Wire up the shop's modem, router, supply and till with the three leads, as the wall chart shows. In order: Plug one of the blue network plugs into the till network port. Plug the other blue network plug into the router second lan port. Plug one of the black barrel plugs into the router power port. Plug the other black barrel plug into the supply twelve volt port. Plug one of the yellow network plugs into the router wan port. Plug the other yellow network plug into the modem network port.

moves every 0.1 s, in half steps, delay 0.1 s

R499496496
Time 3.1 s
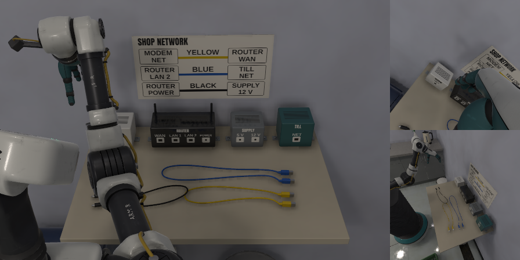C536 R421652509500600500500500600096t515488623i521606624m504606625r487607622l472604602e451663440

R499492496
R499480496e501482497
R498464494502500499500e500464496
R498446494e502448493
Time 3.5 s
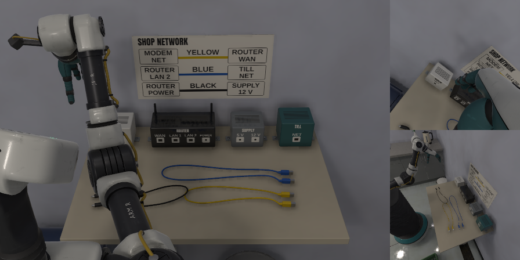C536 R421648509500600501500499600096t515488623i521606624m504606625r487607622l472604602e452659440

R496444495e502442495
R497442497e505438496
R497452499e502450495
R497458499e500454496
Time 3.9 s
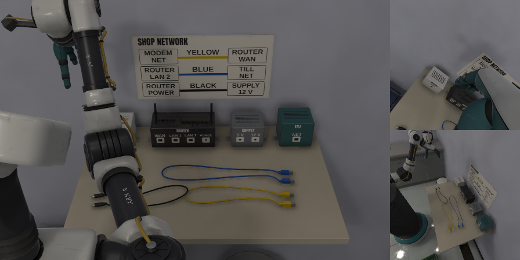C536 R421637508501600501500499600096t515488623i521606624m504606625r487607622l472604602e452647439

R497454499e500450496
R499448496e500448496
R498446494502502499500e500450496
R498452494e499456496
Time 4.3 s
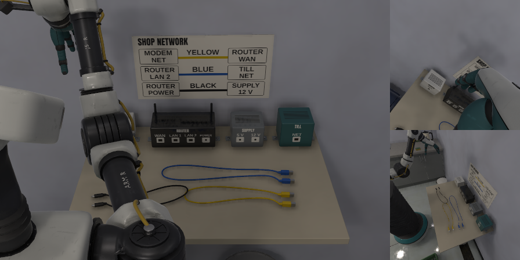C536 R421627508501600501501499600096t515488623i521606624m504606625r487607622l472604602e452637438

R498462494e499466496
R499476496e499478498
hold
hold
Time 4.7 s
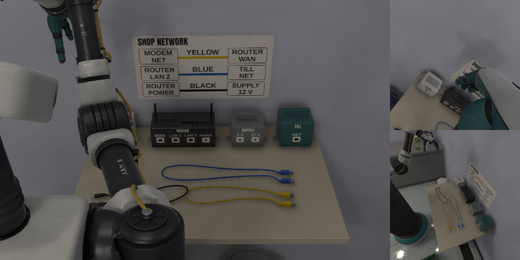C536 R421622508501600501501499600096t515488623i521606624m504606625r487607622l472604602e452632438

hold
hold
hold
hold
Rr500499500
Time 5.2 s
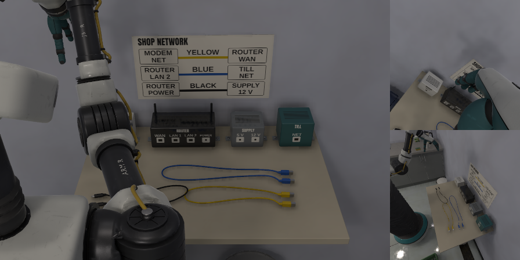C536 R421622508501600501501499600096t515488623i521606624m504606625r487607622l472604602e452632438

Ri501500500m501500500r500480501l501492504
Ri502500500m502500500r501448487l503463506
Ri502500500r502438457l507439486
Rr502460447l506448460
Rl504475456
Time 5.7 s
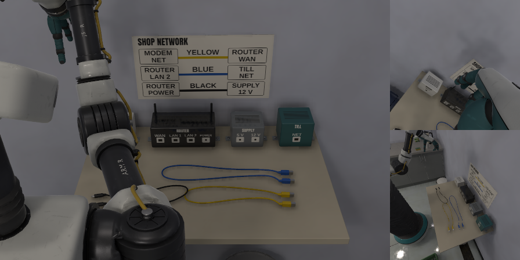C536 R421622508501600501501499600096t515488623i523605624m506606625r489544593l477550599e452632438

Rr501499488l500497471
Rr500500498l500500492
Rr500500498l501500498
R499498498r500500498l501500498
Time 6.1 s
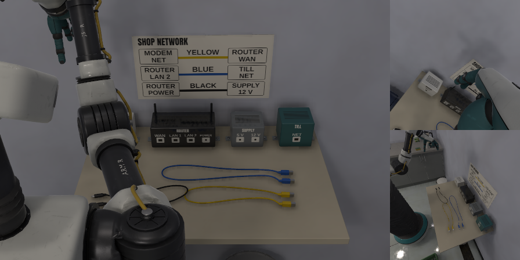C536 R421622508501600501501499600096t515488623i523606624m506606625r490540568l479538562e452632438

R503500501502502499500r500500498l500500498
R511504506502504499500r500500498l500500499
R518506512504506500500
R526510518506508500500
R534516521509512501500
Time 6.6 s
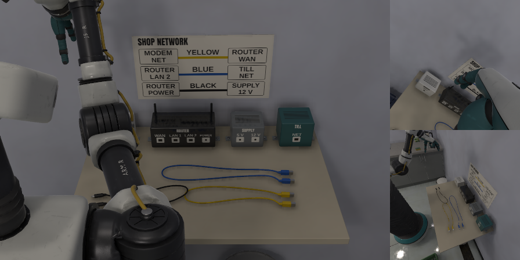C536 R424624510501600504504496600096t515488623i523606624m506606625r490540566l479539560e453635438

R541520523509514501500
R549524526511516500500
R556526528512518497500
R565530530512522497500
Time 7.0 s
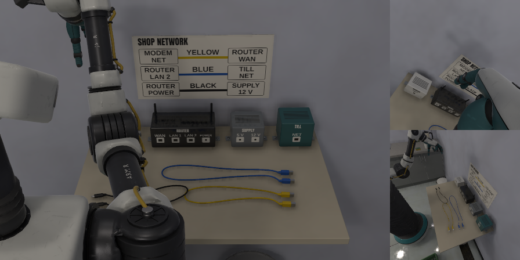C536 R435629517502599511516489598096t515488623i523606624m506606625r490540566l479539560e457642438

R574532529514522497500
R584536527517524495500
R591540525519526493500
R598540520518528491500
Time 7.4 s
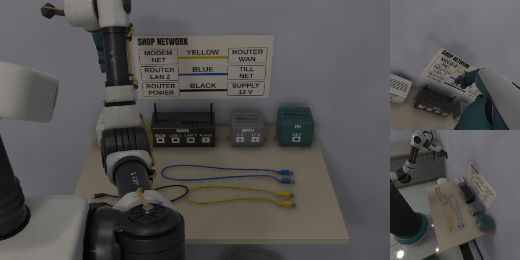C536 R449636523506598520530479593096t515488623i523606624m506606625r490540566l479539560e463652437

R604540513519528488500
R612540506522528485500
R617540497523530482500
R622538487524530478500
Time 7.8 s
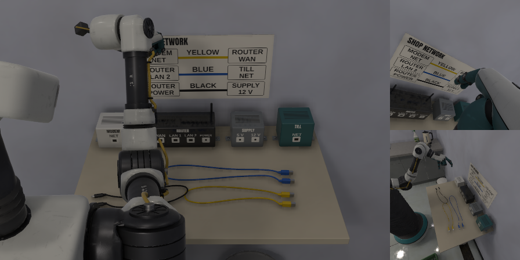C536 R472645526519593531545464582096t515488623i523606624m506606625r490540566l479539560e471666433

R620532477523528476500
R621528468523528472500
R618520456524526467500
R612512446524524463500
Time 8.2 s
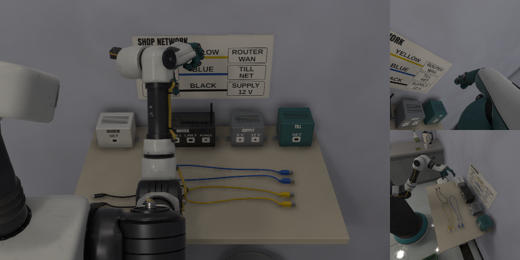C536 R501652521545580540551440562096t515488623i523606624m506606625r490540566l479539560e480681425

R600498442526516458500
R577482449526502451500
R544468459522486446500
R515460466519474443500
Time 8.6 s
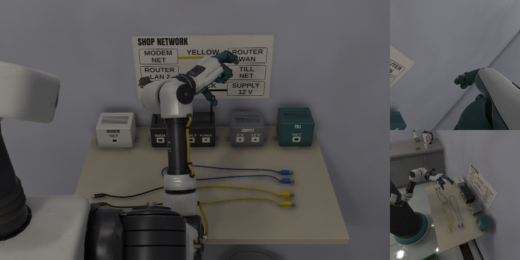C536 R518649512566557549534419549096t515488623i523606624m506606625r490540566l479539560e493693411

R490458469519470443500
R472460477520468447500
R462470496519466456500
R459482520519466467500
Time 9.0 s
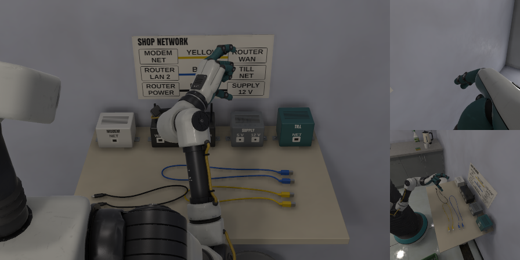C536 R516641507569523569491409540096t515488623i523606624m506606625r490540566l479539560e505698399

R457492538518464476500
R457500543516462481500
R454504537514460482500
R451512530512460482500
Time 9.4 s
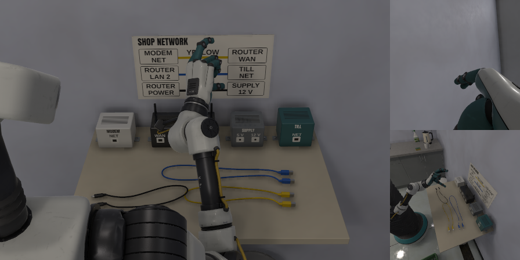C536 R507639515551503586467409523096t515488623i523606624m506606625r490540566l479539560e509697398

R451518523511458485500
R449522518509456486500
R451528511507456484500
R450532504505456485500
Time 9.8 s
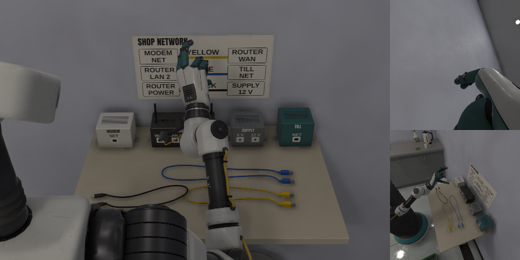C536 R496643520524491597452412504096t515488623i523606624m506606625r490540566l479539560e511696398

R454538497503454486500
R455540490501454487500
R460546481499456487500
R471554470498458479500
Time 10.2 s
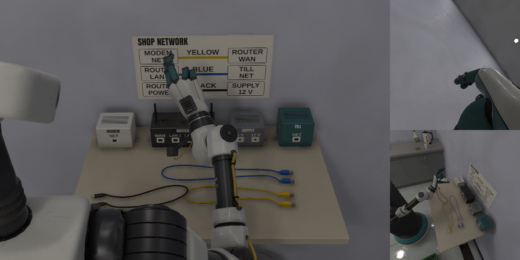C536 R485653519489489599445418484096t515488623i523606624m506606625r490540566l479539560e513695398

R491570456497464460500
R517588440498470441500
R536604428495472427500
R551612422491472422500
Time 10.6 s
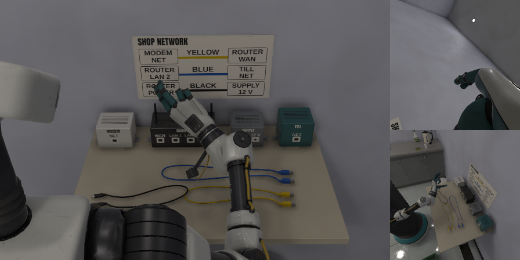C536 R485668510467497594427437472096t515488623i523606624m506606625r490540566l479539560e524692392

R562612418487472422500
R574610413481472424500
R585602409475474426500
R594594405472474429500
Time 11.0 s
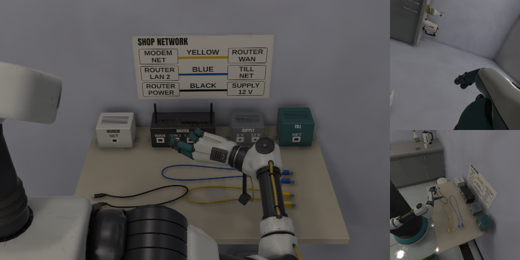C536 R498693492455527585411478460096t515488623i523606624m506606625r490540566l479539560e538684383

R603582402469476433500
R610566403466478436500
R615550404465480438500
R614536406465482443500
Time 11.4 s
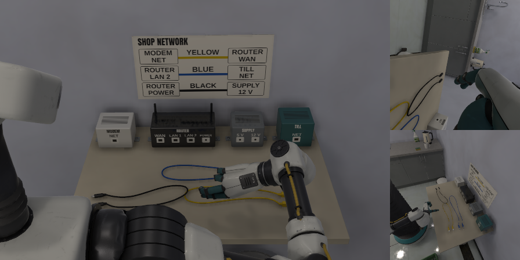C536 R520710472464563568416509447096t515488623i523606624m506606625r490540566l479539560e548674375

R613522409464484447500
R607508415466486451500
R602494419467488453500
R595484424468490457500
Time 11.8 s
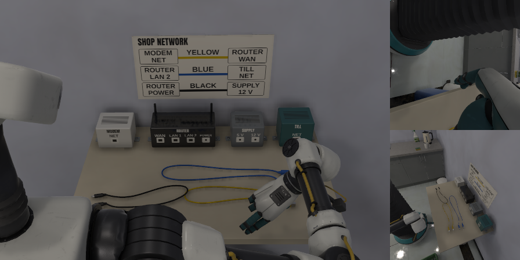C536 R543716453484587547428523435096t515488623i523606624m506606625r490540566l479539560e555664371

R587476432469492460500
R577472440471494464500
R568470448474494467500
R557470454478496472500
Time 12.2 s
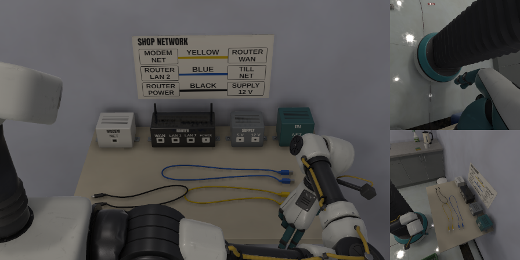C536 R562712439507596528438526426096t515488623i523606624m506606625r490540566l479539560e558657369

R549468460482496475500
R541470467483498479500
R530474473487498484500
R521478481490500487500
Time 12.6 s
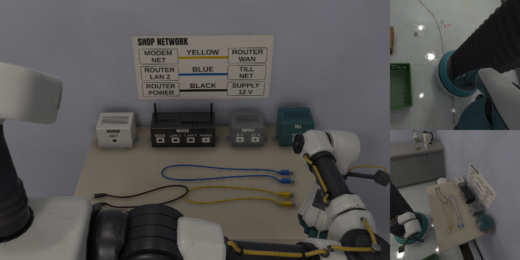C536 R573707431522596516444526421096t515488623i523606624m506606625r490540566l479539560e560652368

R514484486493500492500
R506490493496500495500
hold
hold
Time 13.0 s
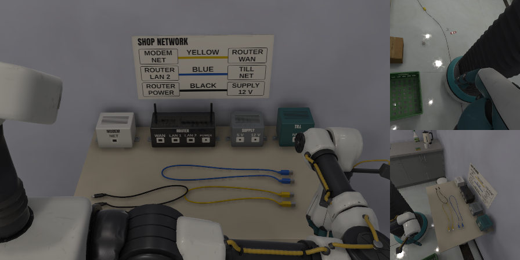C536 R576705429527596512446525420096t515488623i523606624m506606625r490540566l479539560e560651368

hold
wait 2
R495494498
hold
hold
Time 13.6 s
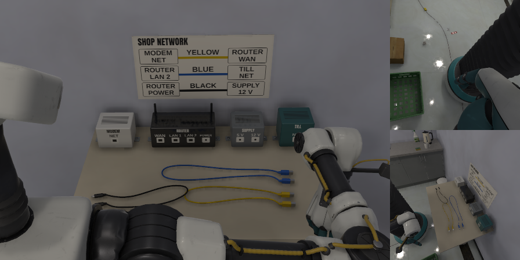C536 R576704429527596512446525420096t515488623i523606624m506606625r490540566l479539560e560650367

hold
R497496499 B500500501
B504497508
B510491520
B518484536
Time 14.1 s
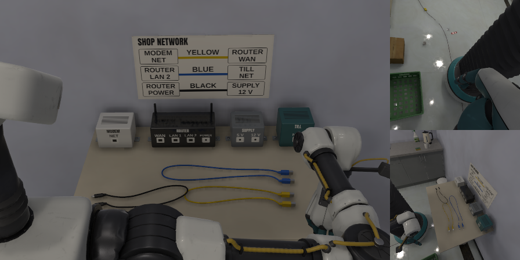C536 R575704431527595513447526419096t515488623i523606624m506606625r490540566l479539560e562649372

B525478550
B531473562
B535470570
B538468576
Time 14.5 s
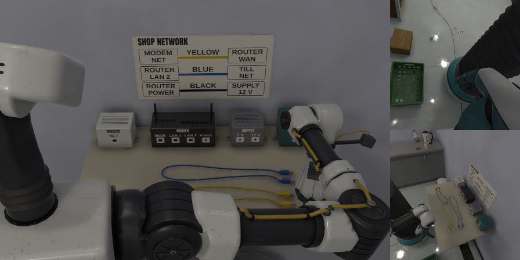C536 R572704462524596516459525412096t515488623i523606624m506606625r490540566l479539560e567651405

B539468577
B538469576
B536471572
B532474563
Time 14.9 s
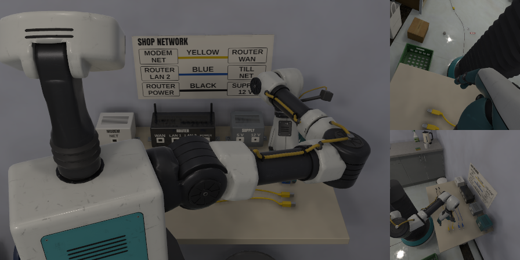C536 R556704510520596522482525405096t515488623i523606624m506606625r490540566l479539560e566649448

B526478552
B518484538
B510490523
hold
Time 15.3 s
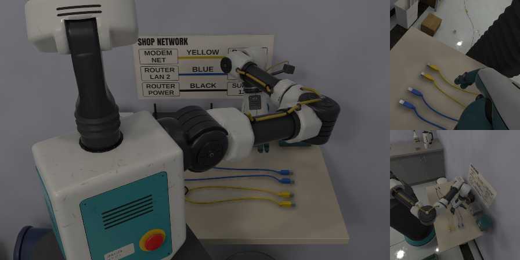C536 R544705533518596523493525403096t515488623i523606624m506606625r490540566l479539560e562649471

hold
hold
hold
hold
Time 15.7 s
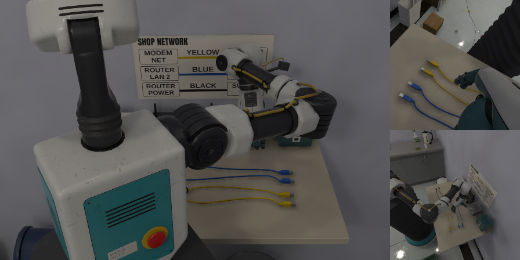C536 R544703531518595524493526404096t515488623i523606624m506606625r490540566l479539560e562649471

hold
hold
hold
hold
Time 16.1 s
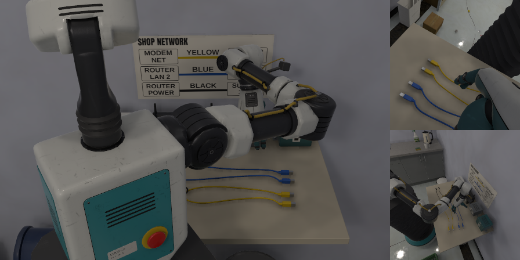C536 R544704532517596524493525404096t515488623i523606624m506606625r490540566l479539560e562649471

R493500503503504503500t500509501i500487501m500491500
R488504513506506509500t500512501i500485501m500488500
R480510525510512515500t500514501i500487500m500488500
R476516533514516520500t500512500i501489500m500488500
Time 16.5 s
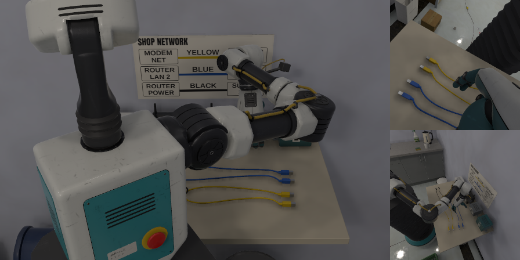C536 R543705534514596526489527404081t515498624i523592625m506596625r490540566l479539560e560652472

R476528542516520524500t500512500i501488500m500488500
R483538543515520522500t500512500i500488500m500488500
R514554514506512509500t500511500i500488500m500488500
R553562477493500494500t500510500i500488500m500488500
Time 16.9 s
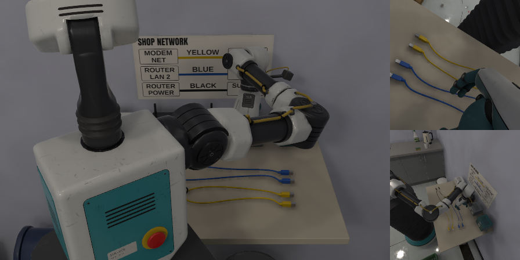C536 R540714542505594533472533410048t515514624i524576625m506579625r490540566l479539560e557659472

R577560449485490484500t500509500i500488500m500488500
R581550438484486481500t500509500i500489500m500488500
R575534439487486484500t500510500i500494500m500489500
R566522444490488487500t500511500i500496500m500495500
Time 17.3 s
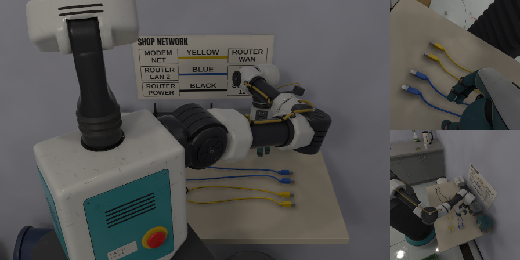C536 R554724532512596525481527406025t515524625i524563626m506566626r490540566l479539560e562655467

R550512457494490490500t500502499i499497499m500498499
R531508469495492493500t501513496i499492498m500492497r500501498l500501498
R514502482t500505499i500497499m500497499r500500499l500501499
Rt501513496i499495498m500494498r500500498l500501498
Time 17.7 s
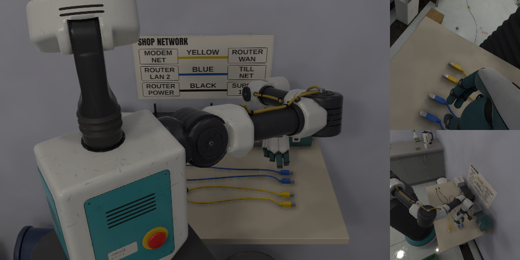C536 R564728525516596522489524404007t516536623i523556624m506558624r490540565l479539559e566643467

Rt502518493i498492497m500493497r500500497l501500497
Rt500497501i500503501m500501501r500500501l500499501
Rt499489504i501506502m500506503l500500502
Ri501506502l500500502
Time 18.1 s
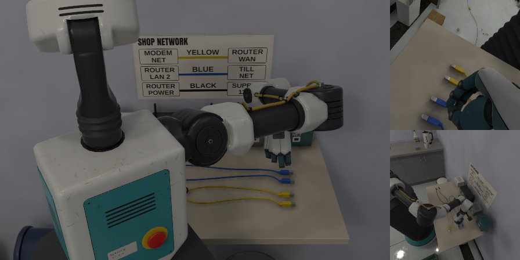C536 R564728525516596522489524404000t516542621i523556624m506556623r490540564l479539558e566642468

Rr500500501
R500494496
hold
hold
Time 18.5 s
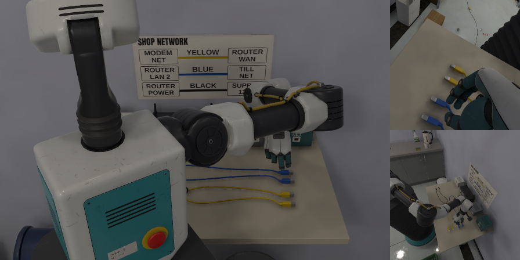C536 R564728525516596522489524404012t515533624i523560626m506560625r490540566l478539559e566641468

hold
R501506502
R500518506501498497500
R500534511500496500500
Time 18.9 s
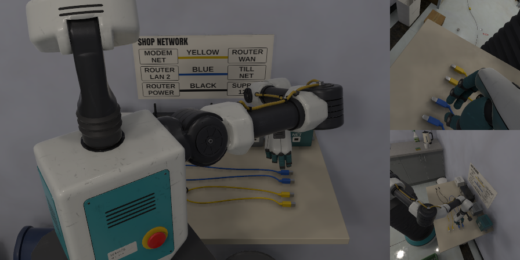C536 R565729525516596522489524404012t515533624i523560626m506560625r490540566l478539559e565650466

R501538513499494498500
R498536511
R497526510501496497500
R498512505
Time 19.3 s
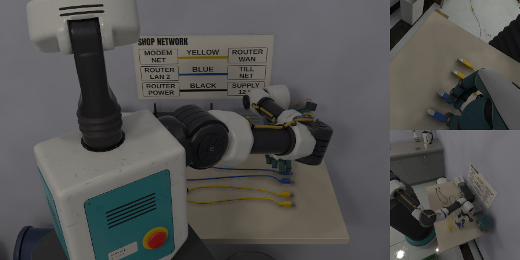C536 R565737528516596522492524403012t515533624i523560626m506560625r490540566l478539559e558667465

hold
hold
hold
R499498498
R497504499
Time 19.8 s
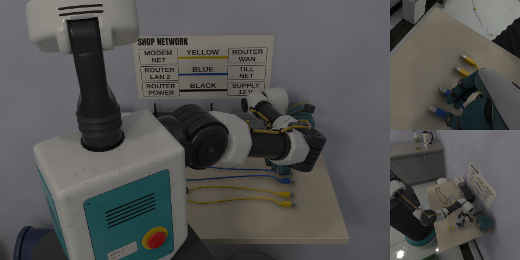C536 R565738528516596523493524403012t515533624i523560626m506560625r490540566l478539559e557668465

R497508499
R497508499501500502500
R497506499
R497502499
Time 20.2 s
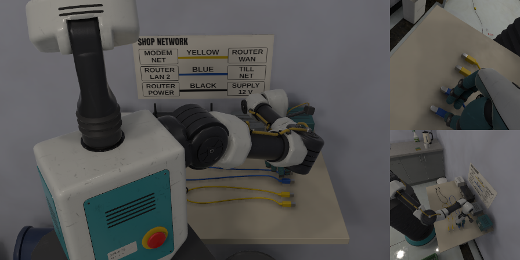C536 R565740529515596523493524403012t515533624i523560626m506560625r490540566l478539559e555670465

R499500498
R499500498
R499502496
R497502497
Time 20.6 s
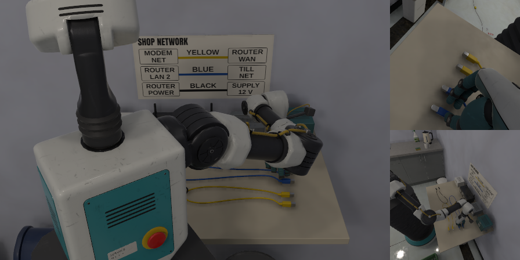C536 R565741529515596523493524403012t515533624i523560626m506560625r490540566l478539559e555671465

hold
R497502499
R499502498m501501500
R499496498
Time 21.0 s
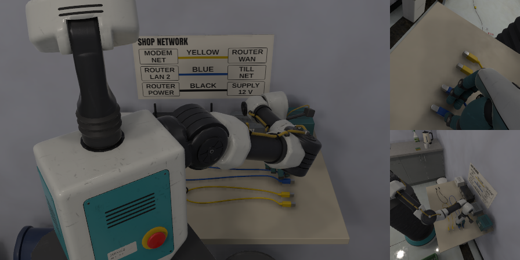C536 R565742529515596523493524403011t515533624i523560626m506559625r490540566l478539559e554672466

R499494498
hold
hold
hold
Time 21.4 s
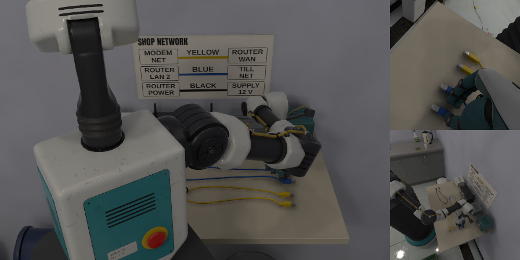C536 R565742529515596523493524403012t515533624i523560626m507560625r490540566l478539559e554672465

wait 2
R497498499
R499502503499500498500
R498506505
R498506505m499500500
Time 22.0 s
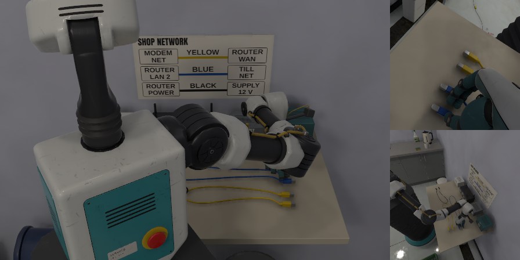C536 R565742529516596523493524403012t515533624i523560626m507560625r490540566l478539559e552673466

R498506505
R500504504
R498504505
R498504505
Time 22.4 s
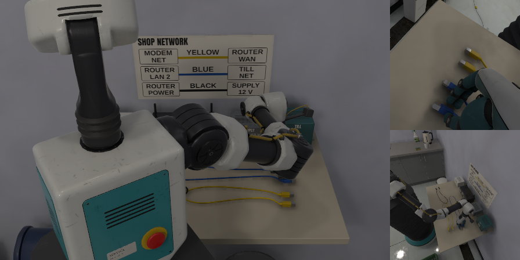C536 R565743531516596523493524403013t515532624i523560626m506560625r490540566l478539559e549675468

R498504505
R500502504t499502500
R499504503t499503500m501500501
R497506503
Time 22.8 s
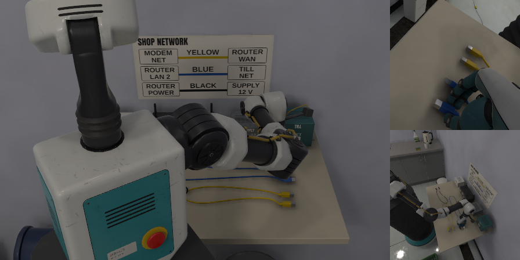C536 R565744533516596523493524403013t515532625i523561626m506560624r490540566l478539559e547677470

R497506503
R498508505m500502502
Ri500499500
hold
